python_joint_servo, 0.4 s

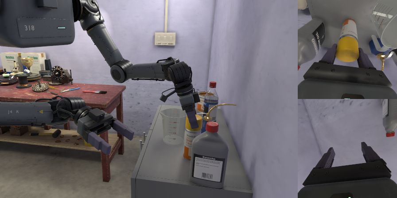R joints 21 28 -81 104 76 -39 16, 509 -127 217, 96 -8 -26, 9 100 0, 84. L joints 26 9 -9 80 -41 -86 68, 612 228 164, 32 12 -94, -34 94 0, 63. Torso joints 562. Base. Camera 849 -547 520, -47 82 -32, 86 50 1
right.servo_j([0.375, 0.496, -1.408, 1.824, 1.331, -0.681, 0.275])
right.gripper.move(0.084)
left.servo_j([0.449, 0.152, -0.161, 1.401, -0.724, -1.498, 1.195])
left.gripper.move(0.063)
torso.move(0.562)
base.move(0.000, 0.000, 0.000)

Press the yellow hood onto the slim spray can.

left.servo_j([0.447, 0.165, -0.183, 1.381, -0.708, -1.468, 1.199])
left.gripper.move(0.053)
